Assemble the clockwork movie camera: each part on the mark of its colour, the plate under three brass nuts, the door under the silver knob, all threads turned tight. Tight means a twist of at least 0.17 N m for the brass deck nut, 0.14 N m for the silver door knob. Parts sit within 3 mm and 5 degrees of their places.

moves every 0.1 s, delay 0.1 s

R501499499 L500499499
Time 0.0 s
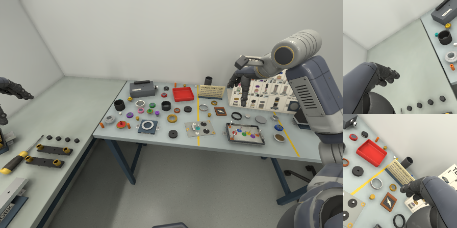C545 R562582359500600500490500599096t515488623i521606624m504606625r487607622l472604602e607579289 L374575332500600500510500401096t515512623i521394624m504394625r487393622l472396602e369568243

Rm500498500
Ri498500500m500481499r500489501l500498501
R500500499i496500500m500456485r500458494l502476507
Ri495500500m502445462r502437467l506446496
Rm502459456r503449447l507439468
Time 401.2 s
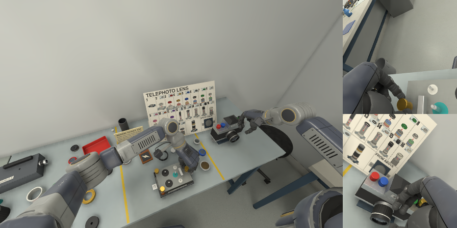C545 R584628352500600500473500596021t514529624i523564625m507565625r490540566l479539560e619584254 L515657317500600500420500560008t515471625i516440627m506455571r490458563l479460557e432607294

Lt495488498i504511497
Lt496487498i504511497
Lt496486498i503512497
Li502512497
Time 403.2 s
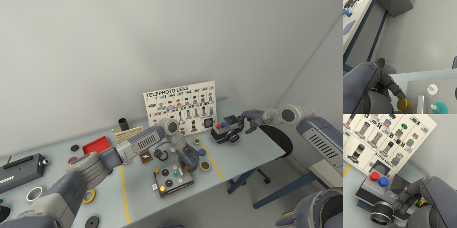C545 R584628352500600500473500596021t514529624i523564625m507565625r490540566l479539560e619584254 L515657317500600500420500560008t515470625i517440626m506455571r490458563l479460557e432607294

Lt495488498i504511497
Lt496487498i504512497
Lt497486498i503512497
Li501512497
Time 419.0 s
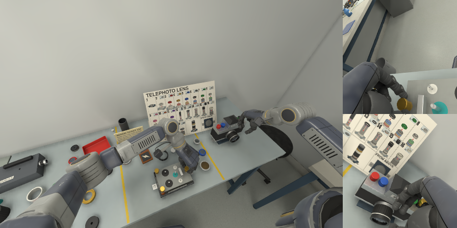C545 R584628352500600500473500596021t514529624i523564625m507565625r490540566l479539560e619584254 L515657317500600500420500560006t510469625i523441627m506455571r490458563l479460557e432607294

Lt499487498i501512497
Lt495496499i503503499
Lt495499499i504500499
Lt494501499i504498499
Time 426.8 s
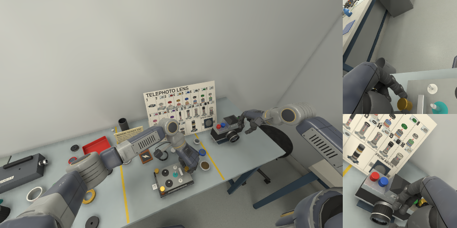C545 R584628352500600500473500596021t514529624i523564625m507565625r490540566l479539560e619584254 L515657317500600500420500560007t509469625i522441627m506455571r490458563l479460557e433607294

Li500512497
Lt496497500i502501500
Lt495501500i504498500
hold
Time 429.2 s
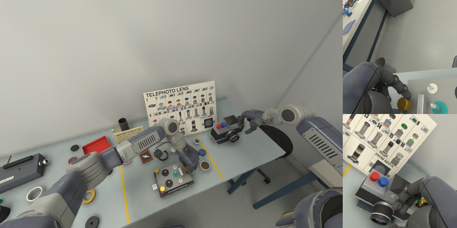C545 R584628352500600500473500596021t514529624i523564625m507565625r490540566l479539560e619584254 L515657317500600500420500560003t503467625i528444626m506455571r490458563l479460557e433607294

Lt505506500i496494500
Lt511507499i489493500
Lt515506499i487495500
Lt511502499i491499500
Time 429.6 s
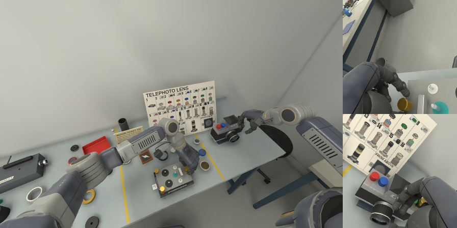C545 R584628352500600500473500596021t514529624i523564625m507565625r490540566l479539560e619584254 L515657317500600500420500560012t509473625i522437626m506455571r490458563l479460557e432607294

Lt506495499i496505499
Lt501490499i500510499
Lt500488498i501512498
Lt498490499i502511498
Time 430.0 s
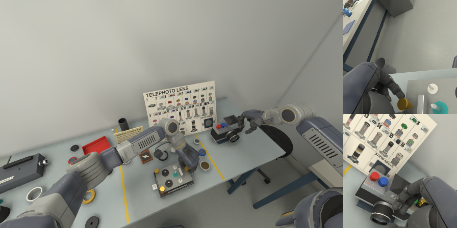C545 R584628352500600500473500596021t514529624i523564625m507565625r490540566l479539560e619584254 L515657317500600500420500560009t517471624i515439626m506455571r490458563l479460557e432607294

Lt497490498
Lt497490498i503510497
Lt496489498i504511497
Lt495488498i504511497
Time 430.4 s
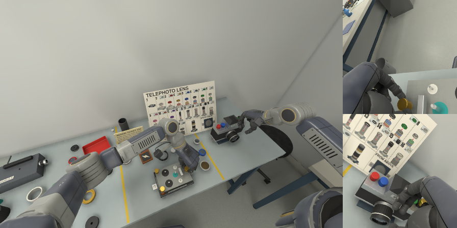C545 R584628352500600500473500596021t514529624i523564625m507565625r490540566l479539560e619584254 L515657317500600500420500560008t515470625i516440627m506455571r490458563l479460557e432607294

Li504512497
Lt497487498
Lt498486498i502512497
Li500512497
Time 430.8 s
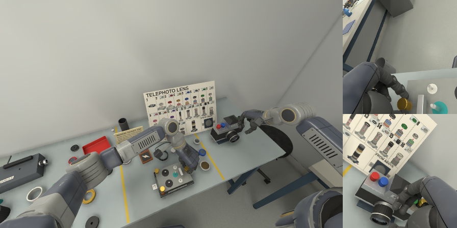C545 R584628352500600500473500596021t514529624i523564625m507565625r490540566l479539560e619584254 L515657317500600500420500560006t509469625i523442627m506455571r490458563l479460557e433607294

Lt495497499i503501499
Lt494500499i504498499
Lt496502499i503497499
Lt502505500i499494500
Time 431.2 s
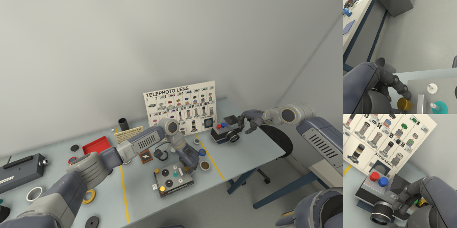C545 R584628352500600500473500596021t514529624i523564625m507565625r490540566l479539560e619584254 L515657317500600500420500560003t502467625i529443626m506455571r490458563l479460557e433607294

Lt509507500i492493500
Lt514507500i487494500
Lt513503500i489497500
Lt508498500i494502500
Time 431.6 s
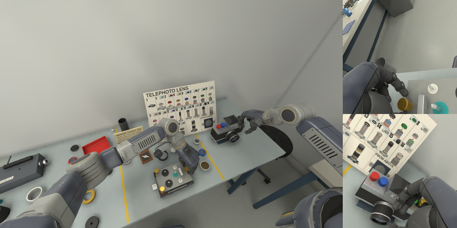C545 R584628352500600500473500596021t514529624i523564625m507565625r490540566l479539560e619584254 L515657317500600500420500560013t510473625i522437626m506455571r490458563l479460557e432607294

Lt503492499i499508499
Lt500488498i501512498
Lt497490498i501511498
hold
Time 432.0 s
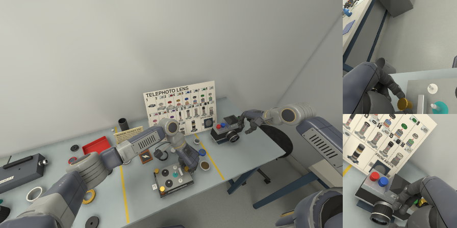C545 R584628352500600500473500596021t514529624i523564625m507565625r490540566l479539560e619584254 L515657317500600500420500560009t516470625i516439626m506455571r490458563l479460557e432607294

Lt497490498i502510497
Lt497490498i504511497
Lt496489498i505511497
Lt495488498i504511497
Lt495487498i503512497
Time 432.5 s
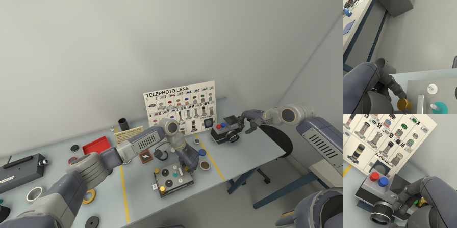C545 R584628352500600500473500596021t514529624i523564625m507565625r490540566l479539560e619584254 L515657317500600500420500560008t514470625i519440627m506455571r490458563l479460557e433607294

Lt497486498i502512497
Lt499486498i501512497
Lt496496499i503502499
Lt495499499i504499499
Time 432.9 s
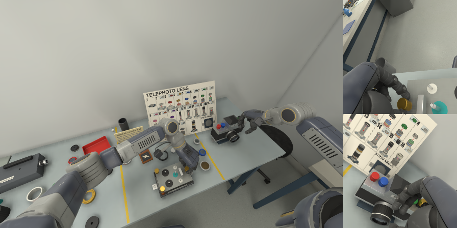C545 R584628352500600500473500596021t514529624i523564625m507565625r490540566l479539560e619584254 L515657317500600500420500560003t506467626i526444627m506455571r490458563l479460557e433607294

Lt495501499i504497499
Lt499503500i501496500
Lt505506500i494493501
Lt512507500i488493501
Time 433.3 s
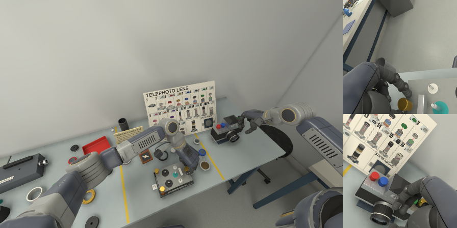C545 R584628352500600500473500596021t514529624i523564625m507565625r490540566l479539560e619584254 L515657317500600500420500560006t502469625i529441626m506455571r490458563l479460557e432607294

Lt514506500i487495500
Lt510501499i492501499
Lt505494499i497507499
Lt501489498i500511498
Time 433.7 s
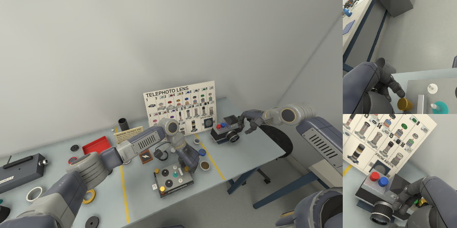C545 R584628352500600500473500596021t514529624i523564625m507565625r490540566l479539560e619584254 L515657317500600500420500560013t516474625i516436626m506455571r490458563l479460557e432607294

Lt500488498i501512498
Lt498490498
Lt497490498i502510497
Lt496490498i503511497
Lt496489498i504511497
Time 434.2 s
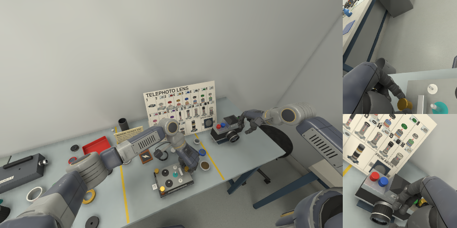C545 R584628352500600500473500596021t514529624i523564625m507565625r490540566l479539560e619584254 L515657317500600500420500560008t515470625i516440626m506455571r490458563l479460557e432607294

Lt496488498i505511497
Lt496487498i504512497
Lt497487498i503512497
Lt498487498i501512497
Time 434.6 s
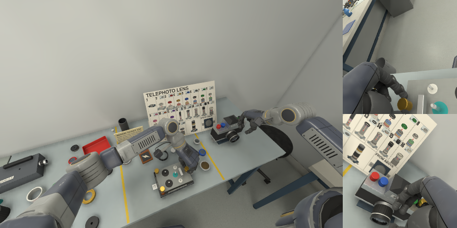C545 R584628352500600500473500596021t514529624i523564625m507565625r490540566l479539560e619584254 L515657317500600500420500560006t509469625i523441627m506455571r490458563l479460557e433607294

Lt501487498i500512496
Lt496498500i504501500
Lt495501500i505498500
Lt497503500i502496500
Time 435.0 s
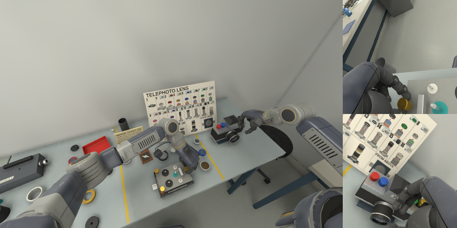C545 R584628352500600500473500596021t514529624i523564625m507565625r490540566l479539560e619584254 L515657317500600500420500560002t503467625i528444626m506455571r490458563l479460557e433607294

Lt503506500i497494500
Lt510507500i490493500
Lt515506500i487494500
Lt512502499i490498499
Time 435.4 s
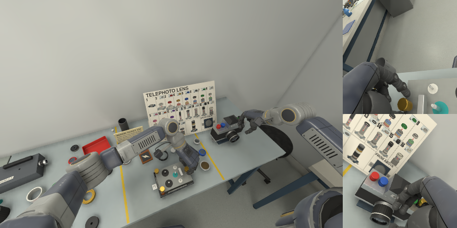C545 R584628352500600500473500596021t514529624i523564625m507565625r490540566l479539560e619584254 L515657317500600500420500560010t505471625i525439626m506455571r490458563l479460557e432607294

Lt507497499i495503499
L499500499t502491498i499509498
Lt500488498i501512498
Lt498490498i502511498
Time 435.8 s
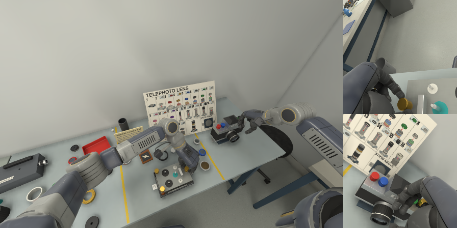C545 R584628352500600500473500596021t514529624i523564625m507565625r490540566l479539560e619584254 L515657317500600500420500560009t517471624i515439626m506455571r490458563l479460557e432607294

Lt497491498
Lt497490498i503510497
Lt496489498i503511497
Lt496488498i504511497
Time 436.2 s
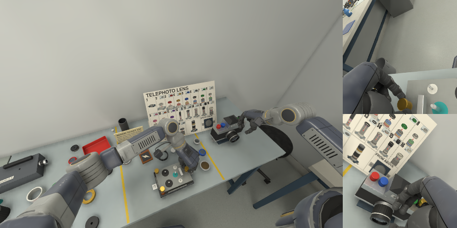C545 R584628352500600500473500596021t514529624i523564625m507565625r490540566l479539560e619584254 L515657317500600500420500560008t515471625i517440626m506455571r490458563l479460557e432607294

Lt496488498i504511497
Lt497487498i504512497
Lt498487498i502512497
Lt499487498i500512497
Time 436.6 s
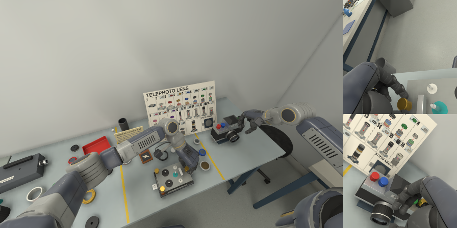C545 R584628352500600500473500596021t514529624i523564625m507565625r490540566l479539560e619584254 L515657317500600500420500560005t508468625i524443626m506455571r490458563l479460557e433607294

Lt496497500i503501500
Lt494500500i504498500
Lt496501500
Lt500504499i499495499
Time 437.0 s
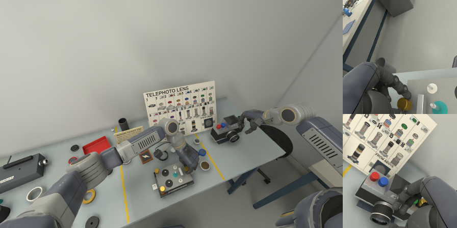C545 R584628352500600500473500596021t514529624i523564625m507565625r490540566l479539560e619584254 L515657317500600500420500560003t503467626i528444626m506455571r490458563l479460557e433607294

Lt508507500i493493500
Lt514507500i488493500
Lt514505499i489495500
Lt509499499i493501500
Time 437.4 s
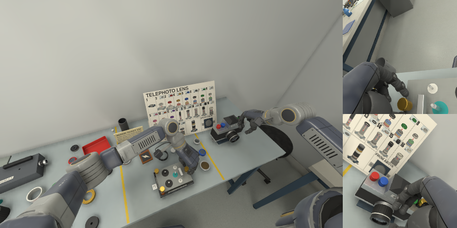C545 R584628352500600500473500596021t514529624i523564625m507565625r490540566l479539560e619584254 L515657317500600500420500560012t509473625i522437626m506455571r490458563l479460557e432607294

Lt503493499i498508499
Lt501489498i501512498
Lt498490498i502512497
Lt497491498
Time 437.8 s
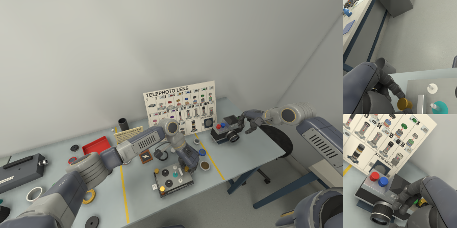C545 R584628352500600500473500596021t514529624i523564625m507565625r490540566l479539560e619584254 L515657317500600500420500560009t517470625i516439626m506455571r490458563l479460557e432607294

Lt497490498
Lt496490498i502511497
Lt496489498i504511497
Lt495488498i504512497
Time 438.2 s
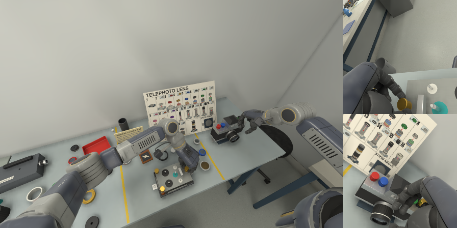C545 R584628352500600500473500596021t514529624i523564625m507565625r490540566l479539560e619584254 L515657317500600500420500560008t514470625i517440626m506455571r490458563l479460557e433607294

Lt496487498i504512497
Lt497487498i503512497
Lt498486498i501512497
Lt495496499i503503499
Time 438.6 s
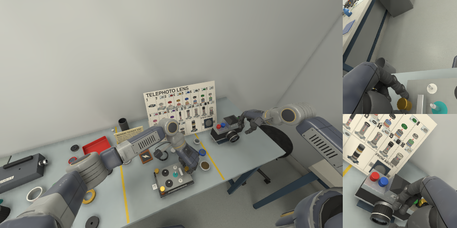C545 R584628352500600500473500596021t514529624i523564625m507565625r490540566l479539560e619584254 L515657317500600500420500560004t507468625i525443626m506455571r490458563l479460557e433607294

Lt495499500i503500500
Lt495501500i504498500
Lt498503500i501496500
Lt505506500i496494500
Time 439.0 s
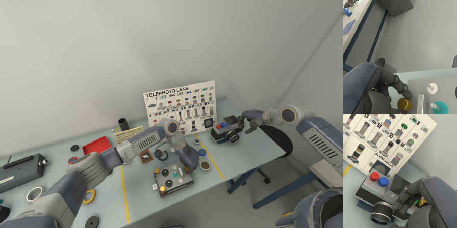C545 R584628352500600500473500596021t514529624i523564625m507565625r490540566l479539560e619584254 L515657317500600500420500560003t501467625i529443626m506455571r490458563l479460557e433607294

Lt512507500i490493500
Lt515506499i487495500
Lt511501499i491499500
Lt505495499i496505499
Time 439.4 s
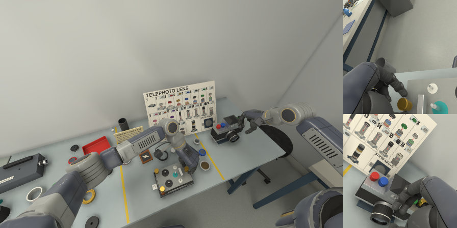C545 R584628352500600500473500596021t514529624i523564625m507565625r490540566l479539560e619584254 L515657317500600500420500560014t514474625i518436626m506455571r490458563l479460557e432607294

Lt501490498i500511498
Lt500488498i501512498
Lt498490498
Lt497491498i502510497
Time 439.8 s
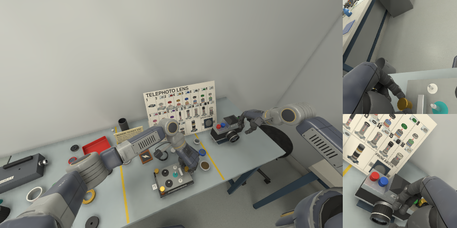C545 R584628352500600500473500596021t514529624i523564625m507565625r490540566l479539560e619584254 L515657317500600500420500560009t517470625i515439627m506455571r490458563l479460557e432607294

Lt497490498i503510497
Lt496489498i504511497
Lt496488498i505511497
Lt495487498i504512497
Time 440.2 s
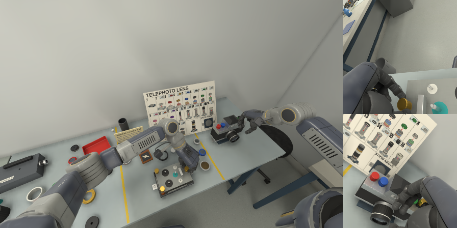C545 R584628352500600500473500596021t514529624i523564625m507565625r490540566l479539560e619584254 L515657317500600500420500560008t513470625i519440627m506455571r490458563l479460557e432607294

Li503512497
Lt498487498i501512497
Lt500487498i500512497
Lt495498499i503501499
